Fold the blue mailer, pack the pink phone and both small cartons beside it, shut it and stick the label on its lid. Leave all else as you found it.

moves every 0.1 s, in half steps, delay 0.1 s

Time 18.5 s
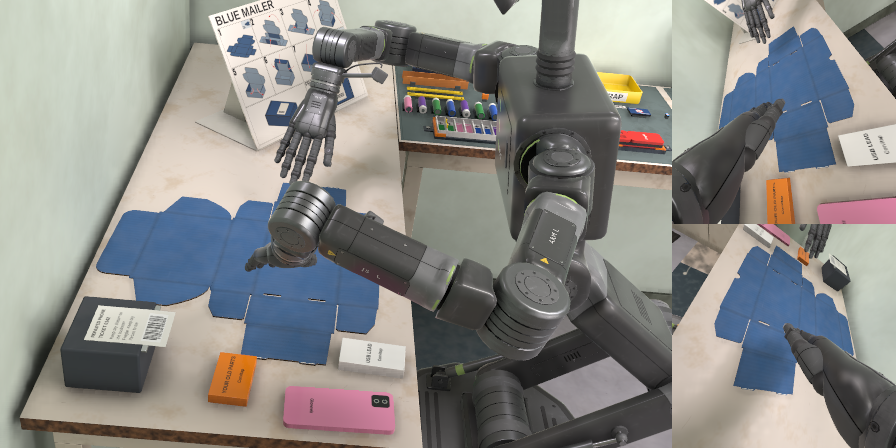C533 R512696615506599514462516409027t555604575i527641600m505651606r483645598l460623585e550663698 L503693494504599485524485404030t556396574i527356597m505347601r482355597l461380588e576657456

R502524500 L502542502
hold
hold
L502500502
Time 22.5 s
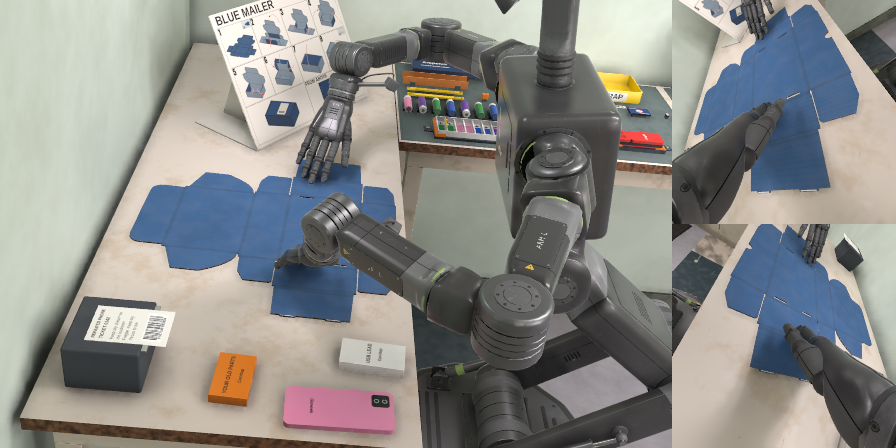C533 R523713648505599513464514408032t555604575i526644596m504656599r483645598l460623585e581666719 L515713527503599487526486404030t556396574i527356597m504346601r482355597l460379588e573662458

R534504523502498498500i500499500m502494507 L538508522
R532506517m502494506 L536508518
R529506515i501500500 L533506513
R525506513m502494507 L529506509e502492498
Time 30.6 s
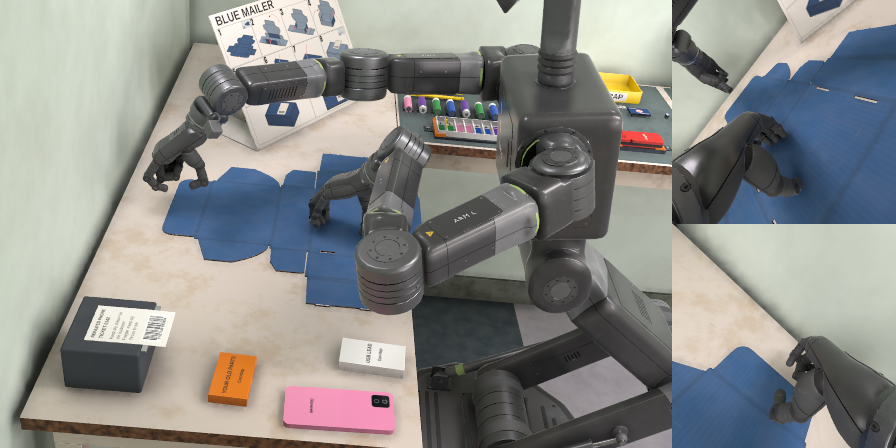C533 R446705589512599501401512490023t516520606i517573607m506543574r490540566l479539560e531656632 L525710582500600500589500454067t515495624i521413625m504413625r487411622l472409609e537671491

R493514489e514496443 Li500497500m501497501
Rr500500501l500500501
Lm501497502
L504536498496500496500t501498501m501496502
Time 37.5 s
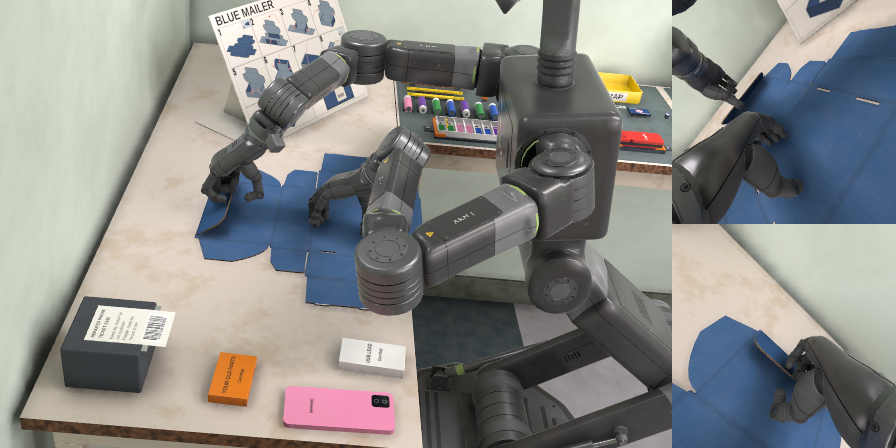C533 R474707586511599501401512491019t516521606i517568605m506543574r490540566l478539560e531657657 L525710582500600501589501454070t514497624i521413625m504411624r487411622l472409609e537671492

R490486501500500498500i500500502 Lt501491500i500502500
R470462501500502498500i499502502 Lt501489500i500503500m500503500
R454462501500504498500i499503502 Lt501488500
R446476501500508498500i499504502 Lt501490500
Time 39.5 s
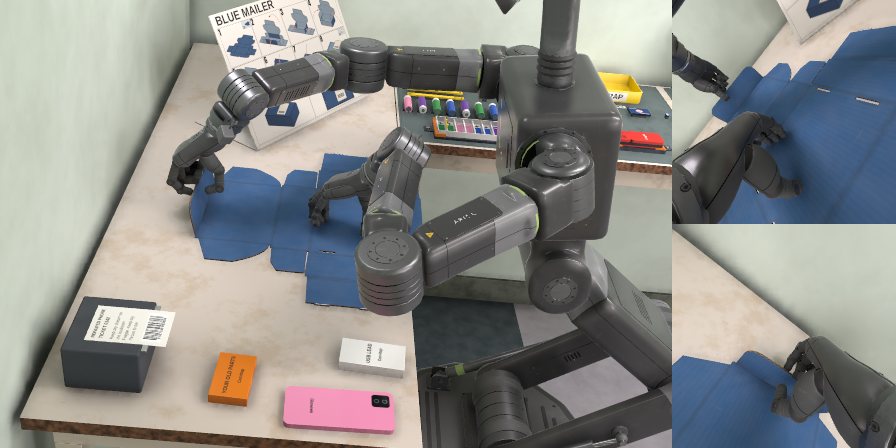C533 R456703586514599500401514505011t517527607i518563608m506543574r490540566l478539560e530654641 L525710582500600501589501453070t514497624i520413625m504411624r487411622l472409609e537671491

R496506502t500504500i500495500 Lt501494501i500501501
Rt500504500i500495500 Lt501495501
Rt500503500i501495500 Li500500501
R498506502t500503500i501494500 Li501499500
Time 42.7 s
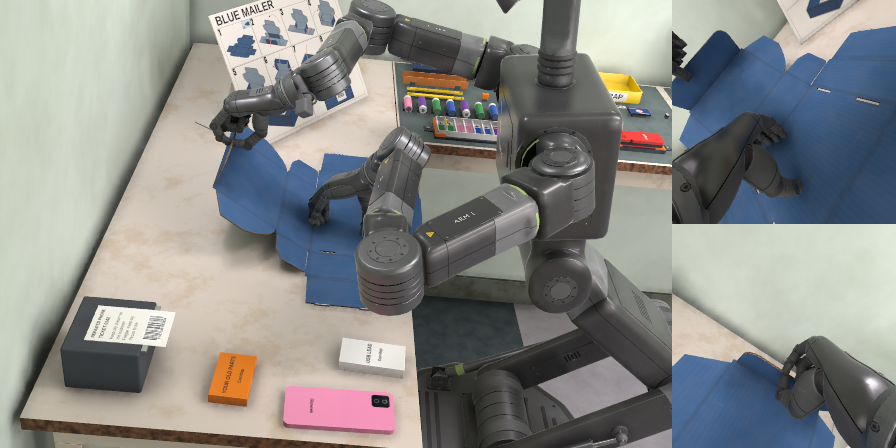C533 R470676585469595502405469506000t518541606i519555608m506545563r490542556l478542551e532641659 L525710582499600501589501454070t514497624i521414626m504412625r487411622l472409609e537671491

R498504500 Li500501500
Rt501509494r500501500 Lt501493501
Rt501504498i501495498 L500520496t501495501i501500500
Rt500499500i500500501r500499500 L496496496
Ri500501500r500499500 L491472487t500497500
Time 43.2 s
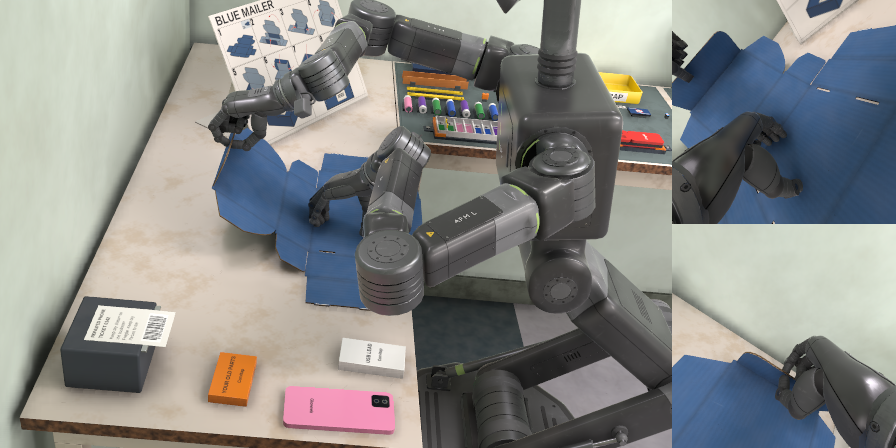C533 R470676585469595502405469506000t518541606i519555608m506545563r490543556l478542551e532641659 L525710582500600501588500453068t515495624i521413625m504411625r487411622l472409609e537671491

Rt500498500i500502500 L491454473t500502500i500499500m500499500e507460475
Rt500498500i500503499 L495460451m500499500
Rt500497500i500504500 L499482450500502500500
Rt500491500i499508500m500499505r500498502l500499501 L499496472
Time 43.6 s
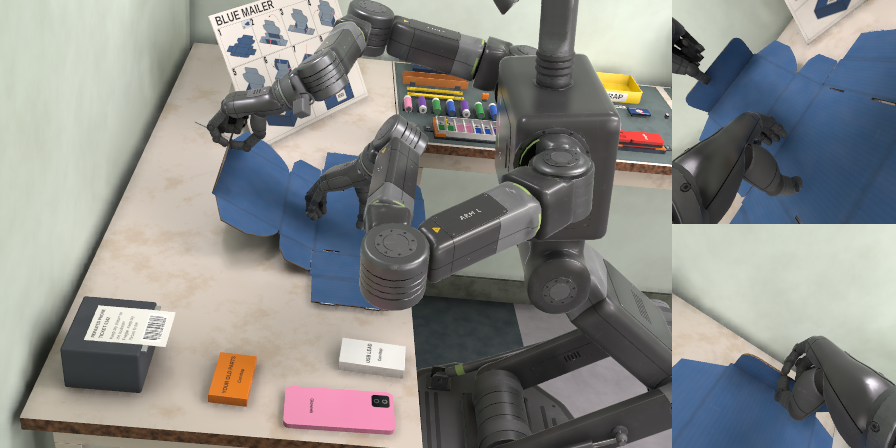C533 R469676585469595502405469506000t518539606i520557608m506545563r490542556l478542551e532641659 L523703576502600499589498454067t515494625i521413625m504412625r487411622l472409609e539665486

Rt499486500i498513500m500500506r500499506l501498505 L501502494
Rt499488499i498512499m500500506r500499505l500498504
Rt499490501i498508500m500500506l501498506
R502500500t500495500i499503500m500499505r500500502 L502500500
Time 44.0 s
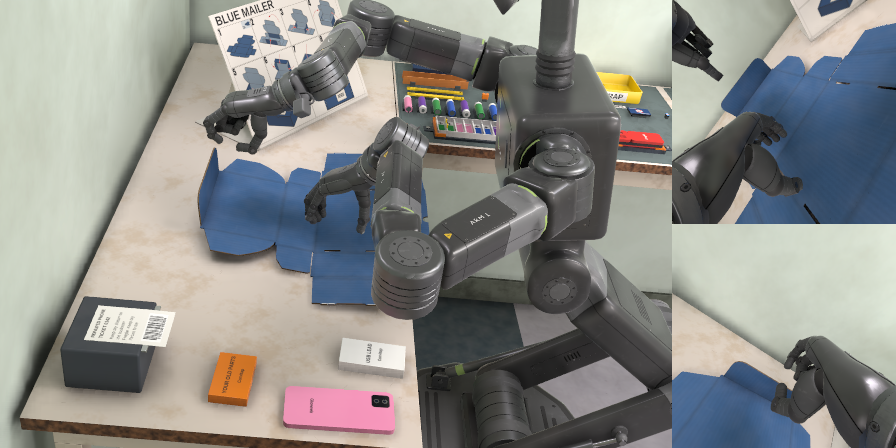C533 R469676585469595502405469506016t517526606i518570608m506544568r490540561l478540554e532641659 L523702572502600499588498453068t515494625i521412625m504412625r487411622l472409609e542664482

Rr500500502l501499504 L502500498
R504500500t500499500m500500502r500500502l500500502 L503502490
R506502501r500500502 L502502484
R506502501r500500502 L502502480
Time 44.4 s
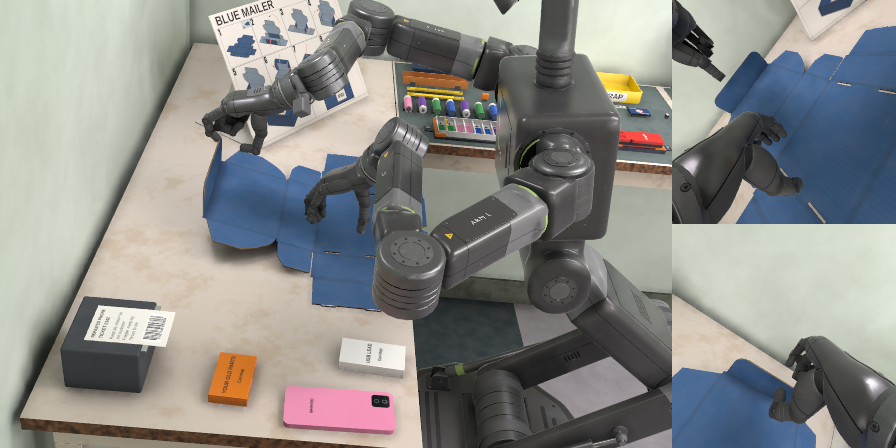C533 R470676585469595502405469506021t517521606i517573608m506543573r490540563l479539559e532641659 L523702571502600499588498453068t515494625i521412625m504412625r487411622l472409609e543664481

R506492501500498500500r500500502 L503500470500502500500
R504472500 L501500446
R500456500500498498500 L502500424500502500500
R494454499501496494500 L503502414500502500500
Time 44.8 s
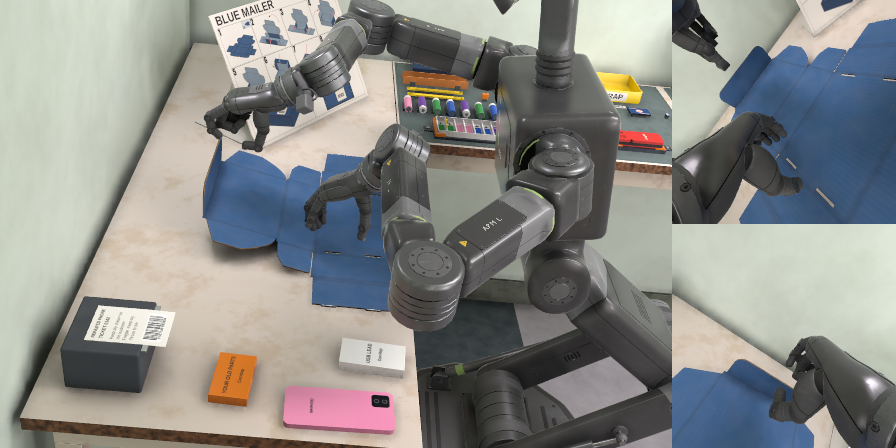C533 R470673585469595501405469505022t517521607i517573608m506544574r490540566l479539559e532640659 L523701564502600499588498452068t515494625i521412625m504412625r487411622l472409609e549663473

R488460501501494488500 L503502414
R478472504502490480500 L501500414500502500500
R470482503501486474500 L500504418
R468486501501484472500 L501510428500502500500
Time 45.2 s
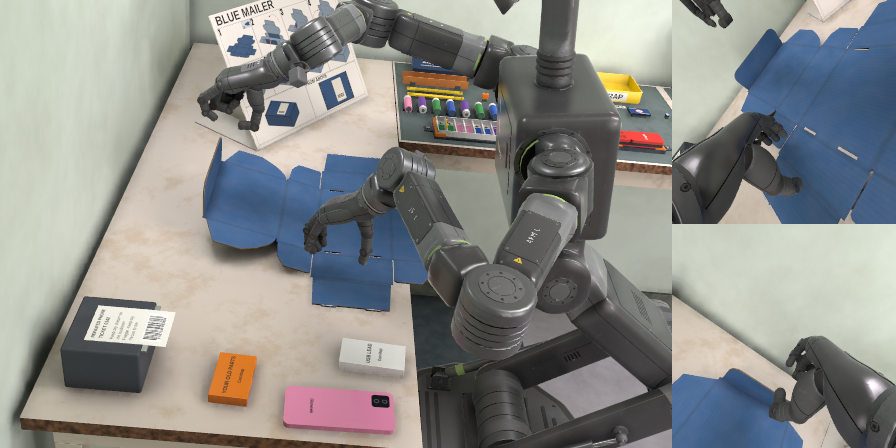C533 R467664585478598501402478500022t517521607i517573608m506544574r490540566l479539559e532636657 L523701545502600499587498451068t515494625i521412625m504412625r487411622l472409609e570660459

R470486501501486474500 L502518444
R476488502500488480500 L501530470
R484494502499492488500 L501538492
R492500503499496494500 L500538502498500500500
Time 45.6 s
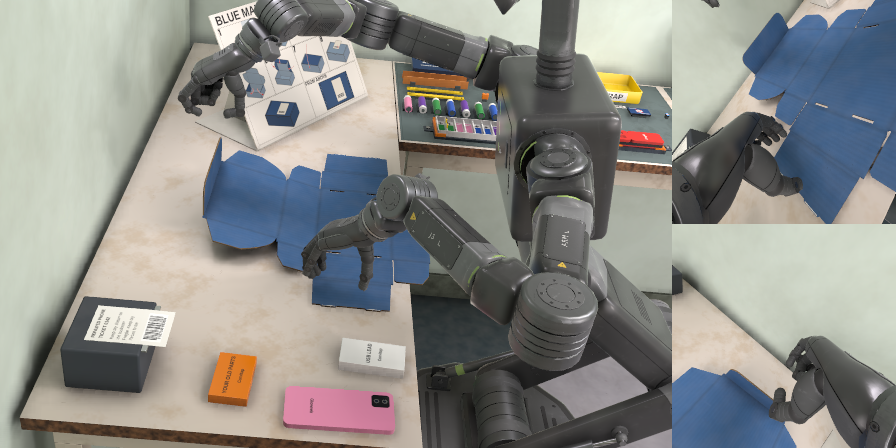C533 R462661585497600500401497490022t517521607i517573608m506544574r490540566l479539559e532634650 L523705533502600500587498450068t515495625i521412625m504412625r487411622l472409609e585657454

L502534502
L502532502
L504534500
Li500498500
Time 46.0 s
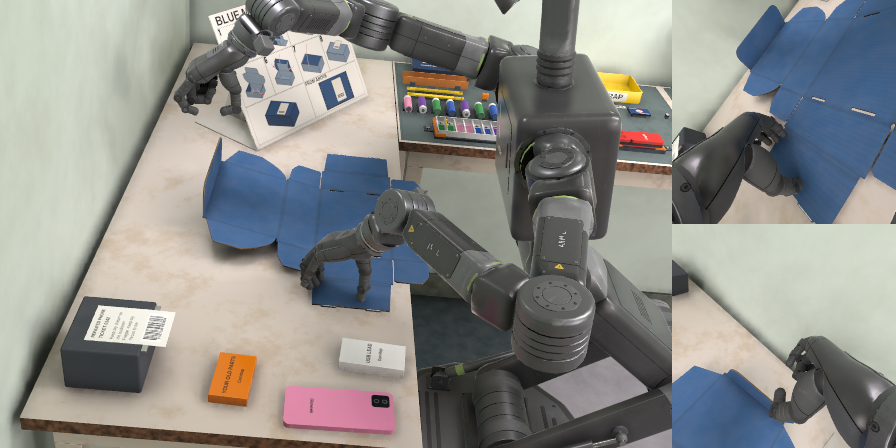C533 R461661585500600500401500488022t517521607i517573608m506544574r490540566l479539559e532634648 L522710533500600500587500450067t515495625i521413625m504413625r487411622l472409609e585658454

Lt500499500m500497501
Li500497500
Lm501496501
Li500496500
Lt501498501i500496501m501495502
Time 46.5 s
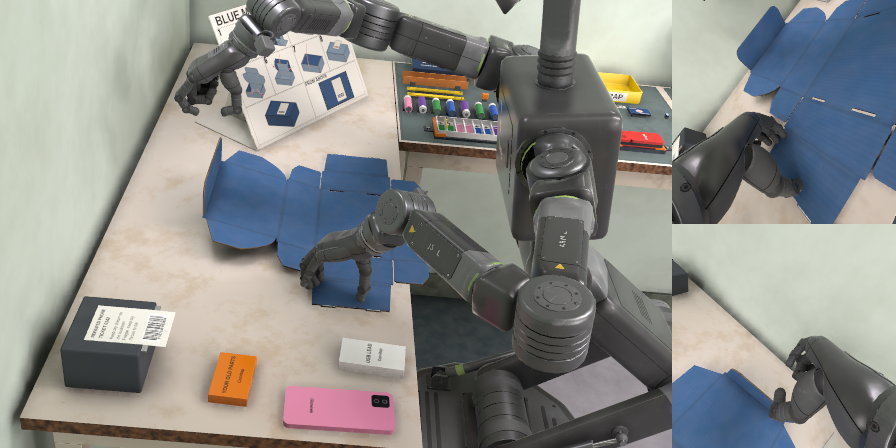C533 R461661585500600500401500488022t517521607i517573608m506544574r490540566l479539559e532635648 L522710533500600500587500450067t515495624i521414625m504414624r487411622l472409609e585658454

R496502500
Li500495501
Lt501498500m501495501
Li500494500m501494501
hold
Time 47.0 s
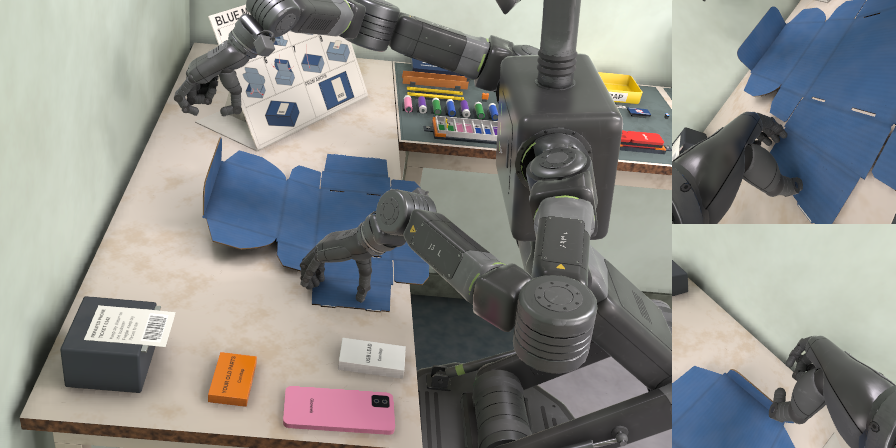C533 R461661585500600500401500488022t517521607i517573608m506544574r490540566l479539559e532635648 L522710533499600500587501450067t515495624i521414626m504413625r487411622l472409609e585658454

hold
Rt508505502i499506503m500500504 Lm501494501
Rt532521502i500525508m499505525r500498510l500500502 Lt501498500i500493499
Rt547541493i502553501m497543550r497519544l498503523
Rt541556478i505555491m495596532r493568551l489533544
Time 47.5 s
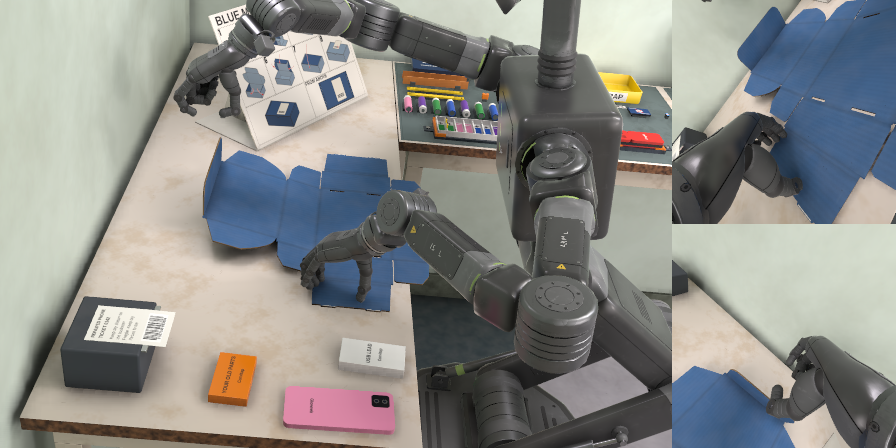C533 R461661585500600500401500488020t528527609i516581612m507543582r490539568l479539560e532635648 L523710533499600500587501450067t515495624i521413626m504412625r487411622l472409609e585658453

Rt514560467i510543482m495599504r493601521l484571532 Lm500494502
Rt492546471i508517489m503566478l484575506 Lt501498501
Rt490525482i506508493m504514491r499539481
Rt493506497i502499500r500511490 Li500499500
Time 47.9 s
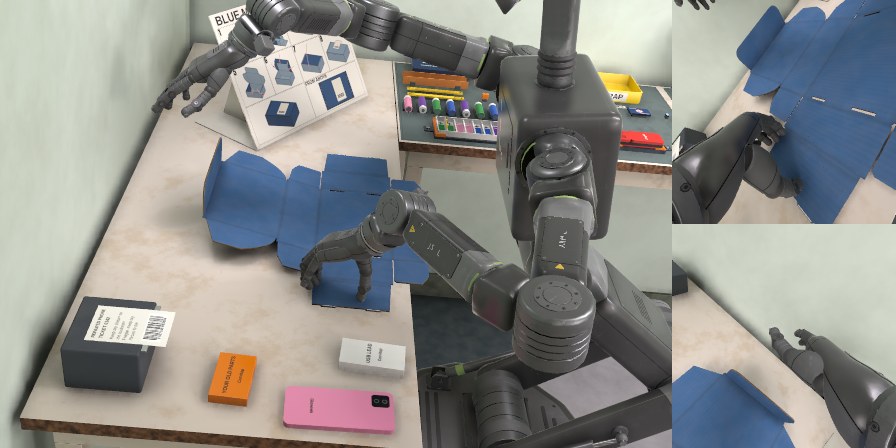C533 R461661585500600500401500488034t567594579i525640601m501645610r483631610l464601601e532635648 L522710533499600499587500450070t515495624i521408625m504413624r487411622l472409609e585658454

Rt495494509i502491508m501458519r500487509l499502498 Lt501497501i500500501
Rt489486517i502480516m501410500r504434516l503467513 Li500501501
Rt481481517i502476517m501404462r507400484l513428499 Li500502501
Rt478485511m501439439r506420448l516425467 Li500503500
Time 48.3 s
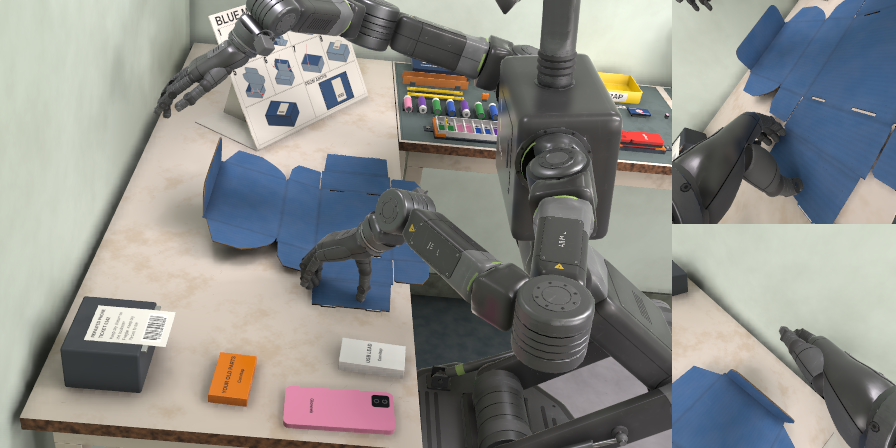C533 R461661585500600500401500488006t556595584i528632608m505601626r484618616l462610596e532635648 L522710533500600499587500450070t515495625i521408626m504413625r487411622l472409609e584659454

Rt483490504i501491505r504464442l506455452 Lt501496500m499492503
Rt492498498i500493504l505490466 Li500504500
Rt498497500m500500495l503501487 Li500504500
Rt500497501r500500497l501501496 Li500504500
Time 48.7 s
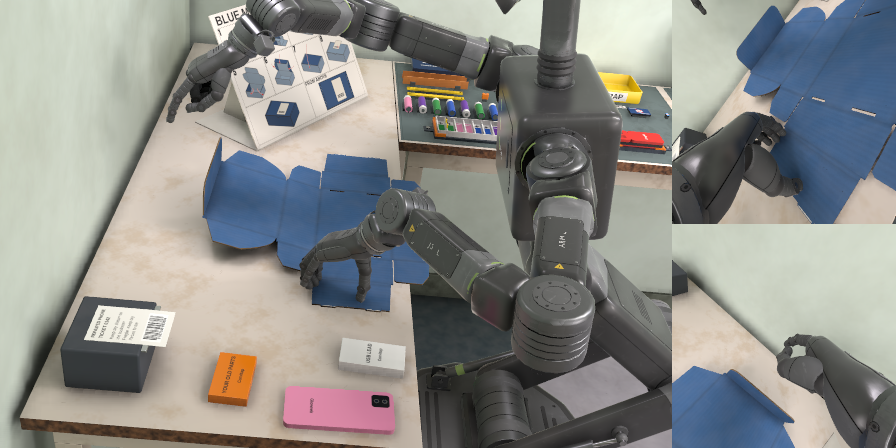C533 R461661585500600500401500488000t533581594i529614619m506540566r490538562l477537559e532635648 L522710533499600499587500450069t515495624i521409625m504413625r487411622l472409609e585659454

R498516498501498492500t500497502 Lm499491503
R499534494504494482500 Li500503500
R499552488505490474500e496508457
R500560484505488468500e502502442 Li501502500m500490502
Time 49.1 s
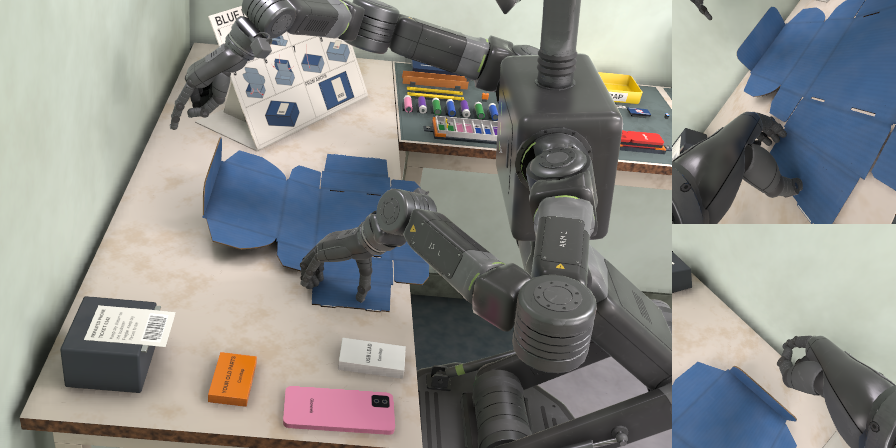C533 R461664584506600501401506486000t533578594i529610622m506540564r490538559l478538555e531636645 L522710533499600499587501450068t515495624i521412625m504413625r487411622l472409609e585658454

R497568486505490470500e500512436
R495574489504494476500 Lt502495500
R490586497504496484500 Lt502495501
R486590499503498490500 Li500501500
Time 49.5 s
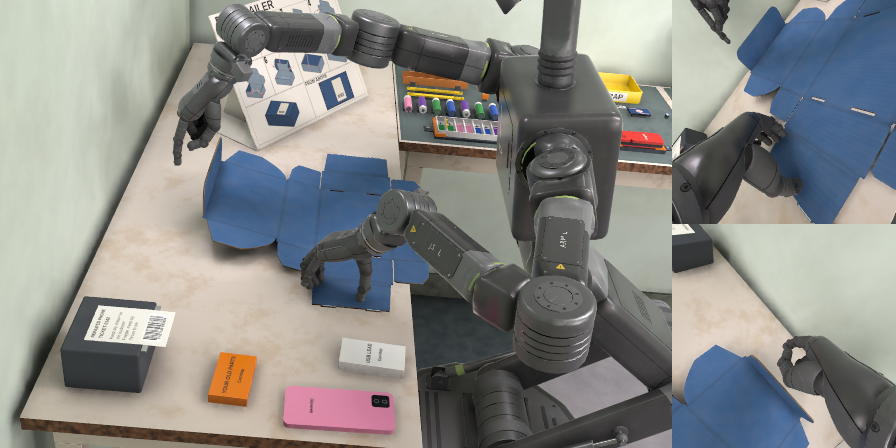C533 R462677582526596506406527480000t533578594i529610622m506540564r490538559l478538555e532639633 L522710533499600499587501450067t515495624i521413625m504412625r487411622l472409609e585658454

R486592501501500494500 Li500500501m499490502
R490586501501500494500
R506568501
R528544497 Li500499500
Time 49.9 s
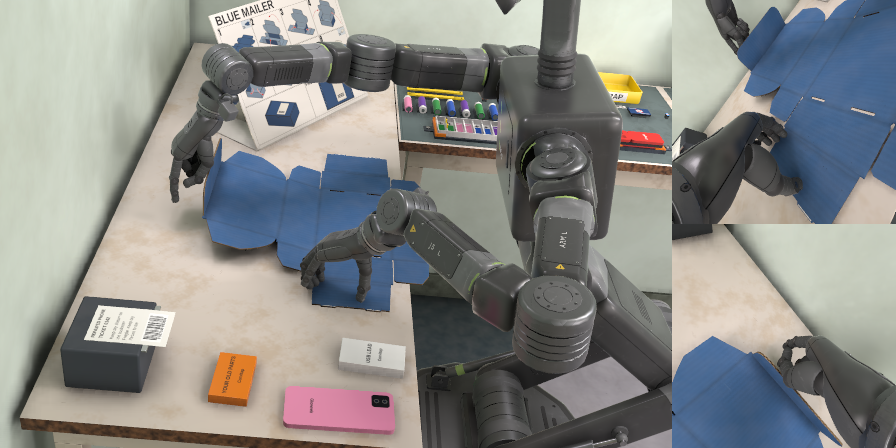C533 R460696582533594507408533479000t533578594i529610622m506540564r490538559l478538555e532648627 L523710533499600499587501450067t515494625i521413626m504412625r487411622l472409609e585658454

R544526500e487510573 L504534500499500494500
R550518499e492500563 Lt502496500i500499499
R548504501500500498500 Lm500490502
R540488500500496498500
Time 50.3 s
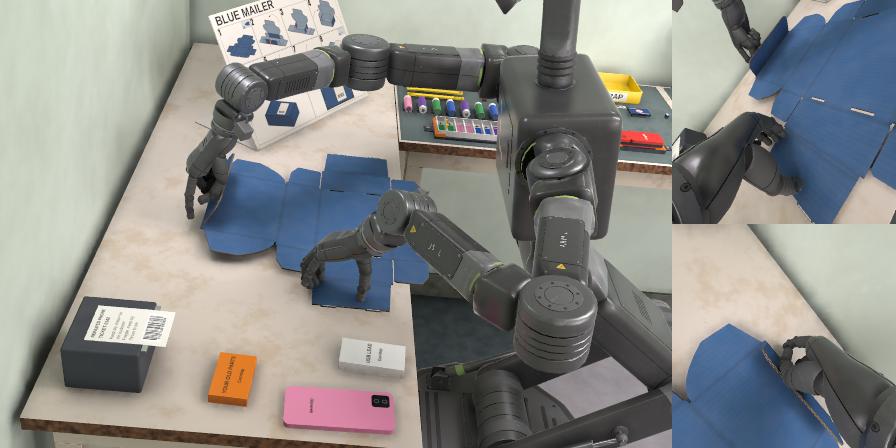C533 R468702581532594507408533480000t533579593i529610622m506540564r490538559l478538555e530651640 L523710533499600500586501450067t515494625i521413626m504412625r487411622l472409609e585658454

R530462503498488500500t500498502
R523444506498482500500t499497502 L504534498m500489502
R519442510496472498500t499497502i501494502
R515452512492464497500t500498502i501492503
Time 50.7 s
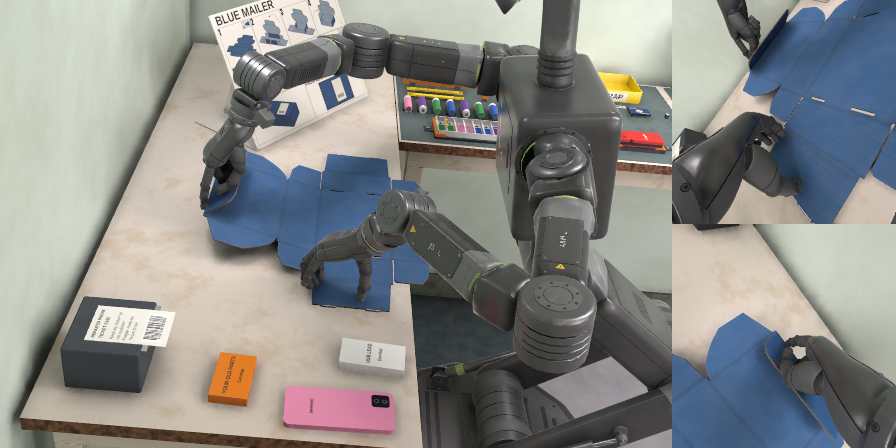C533 R475694582531595509409533474000t533579594i528616619m506540564r490538559l478538555e530648647 L522710533499600500586501450068t515495624i521412625m504412625r487411622l472409609e585658454

R511464513490460497500i502490503
R511472513490460499500
R511478513490460499500i503491503
R509480513488460497500i504492503
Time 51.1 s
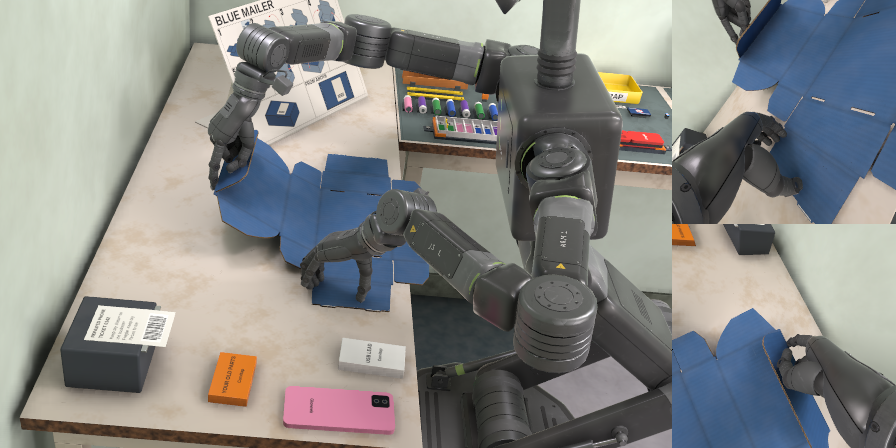C533 R477684585528595510419530450000t533577595i527615619m506540564r490538559l478538555e530646653 L523710533499600499586500450068t515494624i521412625m504412625r487411622l472409609e585658454

R509482511488460497500
R509484511486460497500t500500501i503492503
R509486511486462497500i503492503e501504512
R511486509484462494500t500501500i502492503e501504508 Lm499489502
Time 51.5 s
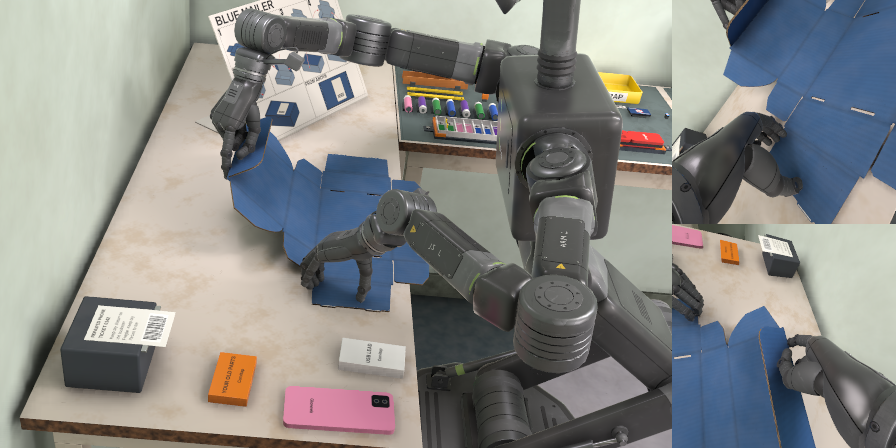C533 R479679588526596509436524427000t533577595i529612620m506540564r490538559l478538555e531648657 L523710533499600499586500450067t515494624i521412625m504412625r487411622l472409609e585658454

R513486507484462494500i501491503
R515488508484462494500
R519490508485462492500i501492503
R524490504485462492500
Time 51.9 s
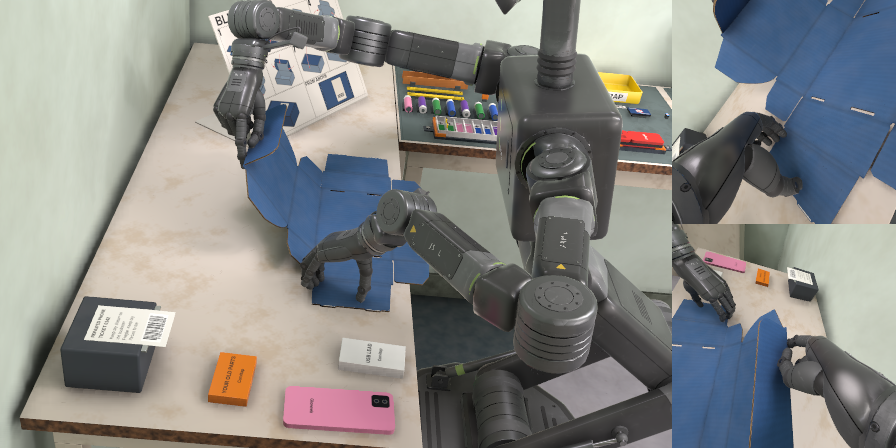C533 R482675589527596504458516411000t533578595i529608622m506540564r490538559l478538555e531649659 L523710533499600499586500450067t515494624i521412625m504412625r487411622l472409609e585658453

R530488501486462497500
R538486500488462499500i501498501 Lt503497500
R551488497490462501500t499499501
R563490494490462503500t499498501i501499501
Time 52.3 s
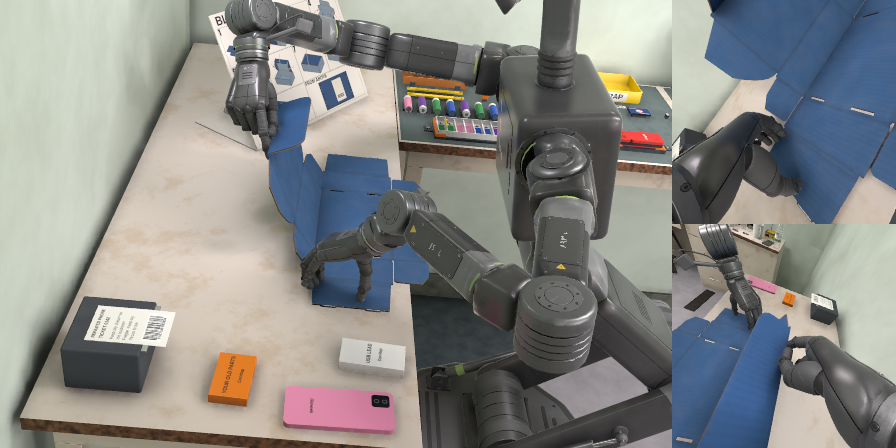C533 R489671589529596502483507402000t533579594i529604623m506540564r490538559l478538555e531651658 L523710533499600499586500449067t515494624i521412625m504412625r487411622l472409609e585658453

R575498493491462507500i500499500e505520527 Lt503497501
R585504490493462511500i500499500e509520535
R583516490493468511500t500500501e509524533
R571528491495476510500i501502499
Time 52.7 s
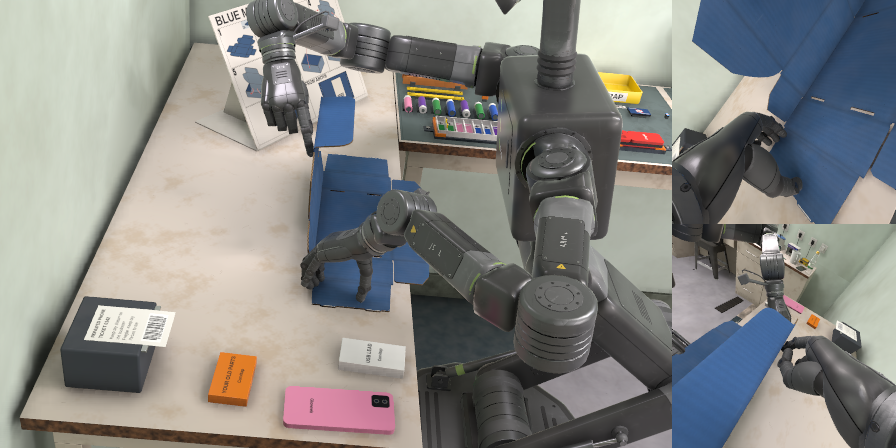C533 R504669588522597503510501400000t532578594i528604624m506540564r490538559l478538555e532654664 L523710533499600499586500449067t515494624i521412625m504412625r487411622l472409609e585658453

R529542495496486502500i501503499
R484552498499494494500i501504499 Lm500489503
R454550501499498488500i501505498
R443540502499498488500i501504498
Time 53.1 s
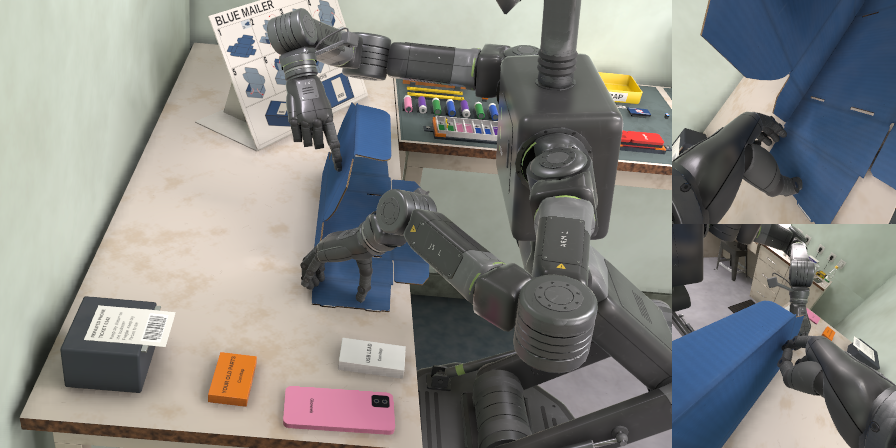C533 R512676587520598502521498402000t532578595i529607623m506540564r490538559l478538555e533661667 L523710533499600499586500449067t515494624i521412625m504412625r487411622l472409609e585658454

R458524502i501504498
hold
R496504500
Ri500501500
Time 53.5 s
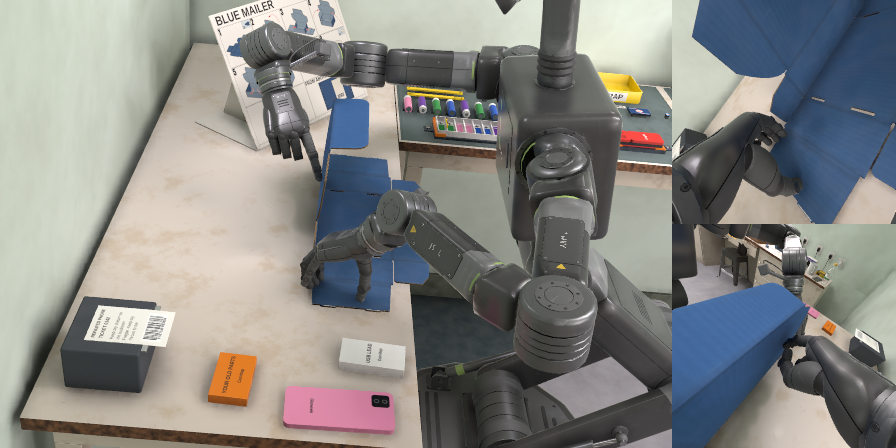C533 R504682587525597502521496402000t532578595i529611621m506540564r490538559l478538555e532663662 L523710533499600499586501450067t515494625i521412625m504412625r487411622l472409609e585658453

hold
Lm499488502
hold
R496504500i501500500
hold
Ri501499500
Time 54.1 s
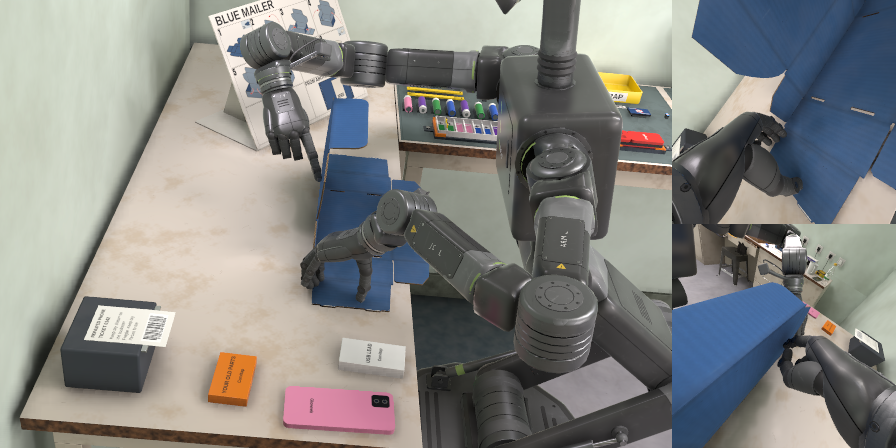C533 R504682587525597502521497402000t532578595i529611621m506540564r490538559l478538555e532662662 L523710533499600499586501449067t515494625i521412625m504412625r487411622l472409609e585658453

hold
Lt503498500
R494512499500500498500
R484532498499498494500i500499501 Lm499488501
R476550500499494492500
R472562499499494490500
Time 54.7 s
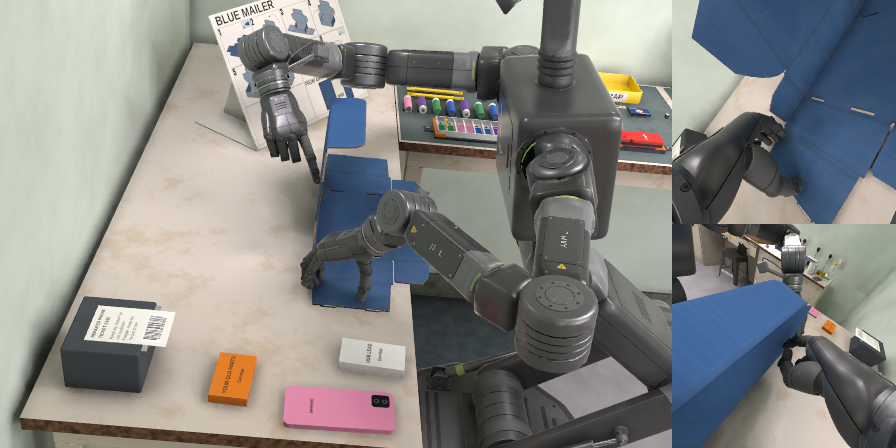C533 R503684587526596502522496402000t532578595i529610621m506540564r490538559l478538555e532664661 L523710533499600500586501449067t515494624i521412625m504412625r487411622l472409609e585658453

R478564500499496492500
R488562501i501500500
R500552500502502502500e505518509
R512532501503508506500i501501499
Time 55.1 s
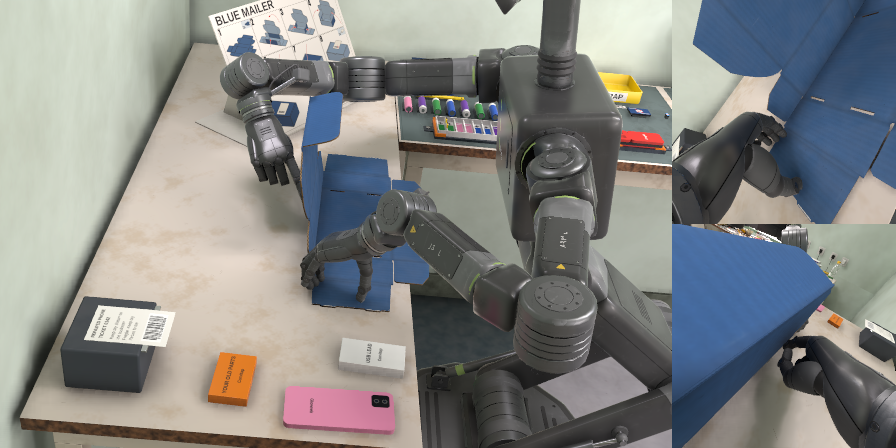C533 R499696587532595502524494403000t532578595i528610622m506540564r490538559l478538555e532669656 L523710533499600499586500449067t515494624i521412625m504412625r487411622l472409609e585658454

R524524504507514509500 Li500500501
R536512506511522515500 Lm500488503
R544504506510526517500 Lt503499501
R544494504506528519500 Lm500489502
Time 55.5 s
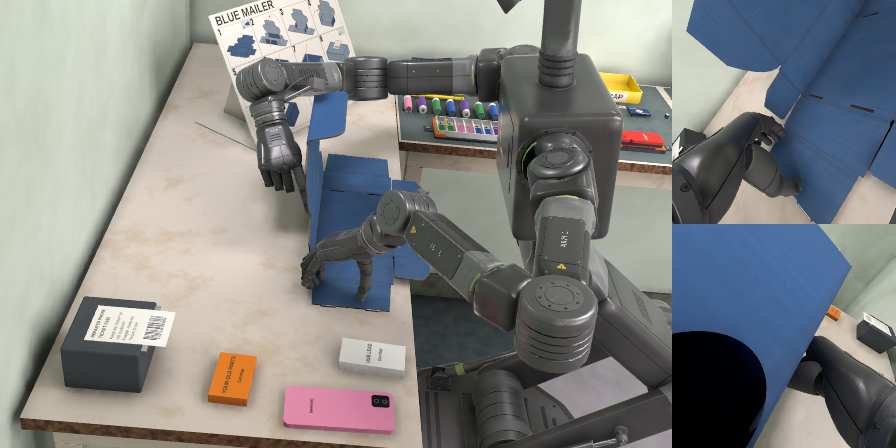C533 R503699587524597502514499401000t532578595i527610621m506540564r490538559l478538555e534671665 L523710533499600500586501449067t515494624i521412626m504411625r487411622l472409609e585658454

R546494503506528519500i503499500
R548498501504528520500i504499500 Li499499500m499488502
R546502501504526519500
R548508499502524516500i505499501
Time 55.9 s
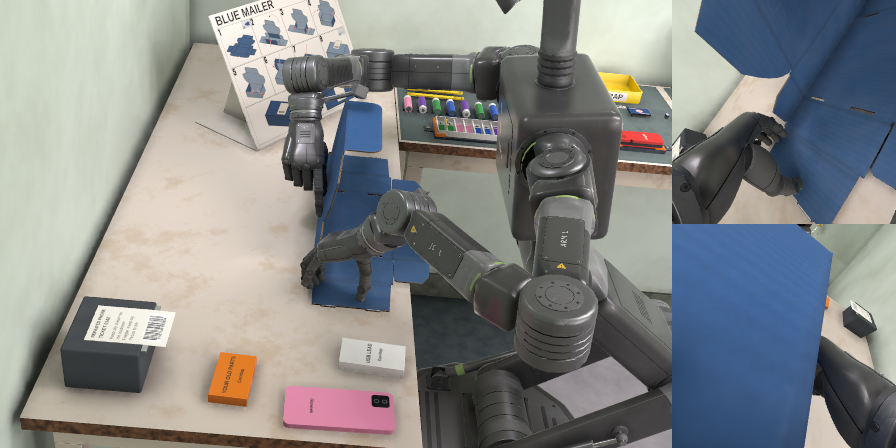C533 R512698588510599503492504400000t532578595i527610621m506540564r490538559l478538555e538671677 L523710533499600500586501449067t515494625i521413626m504412625r487411622l472409609e585658453

R548516499501518514500e513496529
R546526499 Li500499499
R540532498500500502500i505499500 Li500498499
R530534497
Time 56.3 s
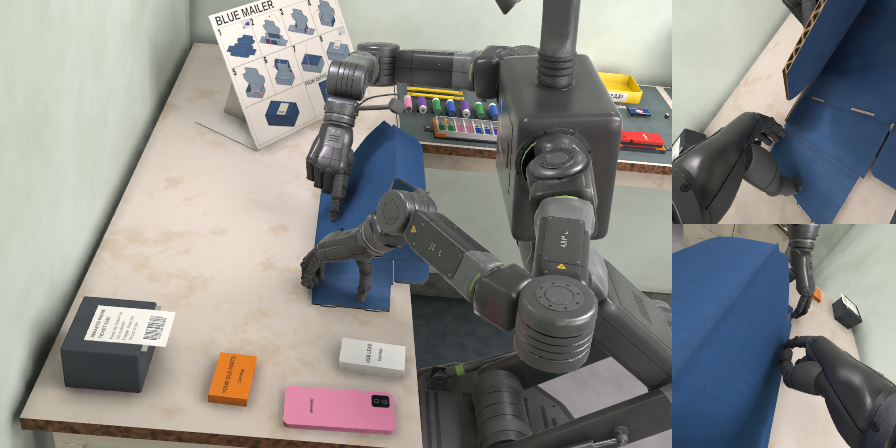C533 R521701588500600503478503403000t532578595i528611621m506540564r490538559l478538555e541671683 L523710533499600500586501449067t515494625i521412626m504412625r487411622l472409609e585658453

R526536497 Lt503499500i501500500
Ri507497501 Li500501500
Ri510494502 Lt504499500
Ri511493502
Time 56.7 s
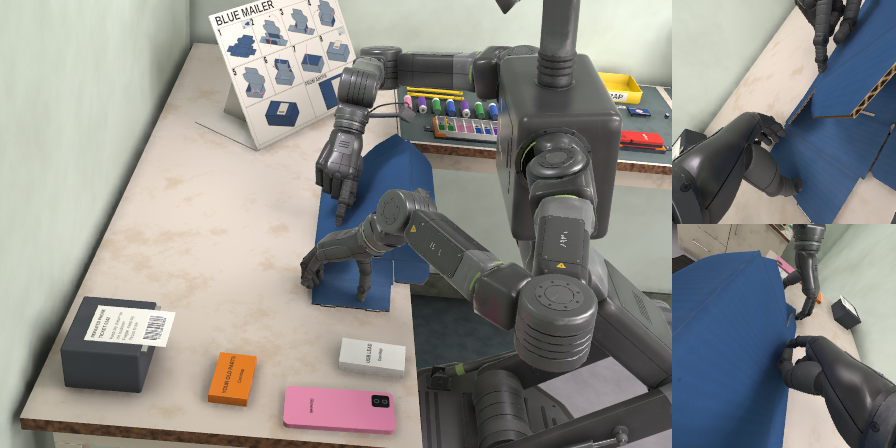C533 R524703588499600500476499403000t532578595i523615619m506540564r490538559l478538555e544673686 L523710533499600499586501449068t514495624i521411625m504412625r487411622l472409609e585658454

Ri512492503 Lm500487501
Ri512491503
Ri513491503
Ri513489503
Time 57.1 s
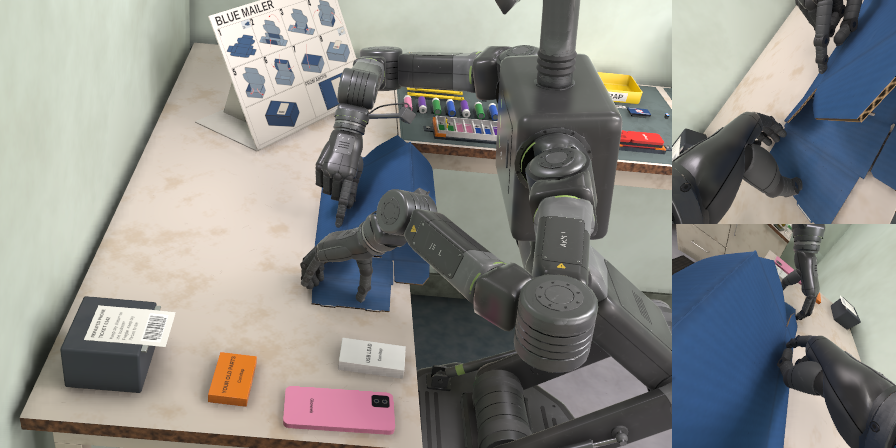C533 R524703588499600499476499403000t532578595i524615619m506540564r490538559l478538555e544674686 L523710533499600499586501449068t515495624i521412625m504412625r487411622l472409609e585658453

Ri512488503 Lt504499501
hold
Li500500501
Ri511489503
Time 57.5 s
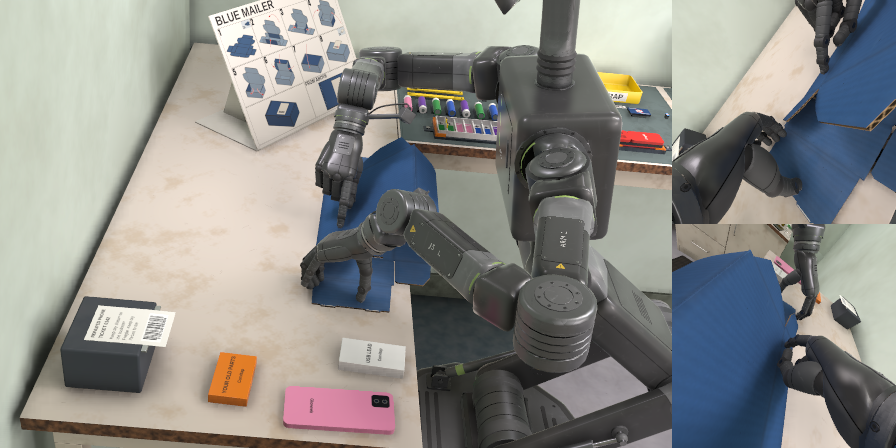C533 R524704588499600499475499403000t532578595i527613619m506540564r490538559l478538555e544674686 L523710533499600499586500449068t514495624i521412625m505412625r487411622l472409609e585658454

R512520499i512488503 Lt505499500m499487502
hold
Ri511488504 Lm498489502
hold
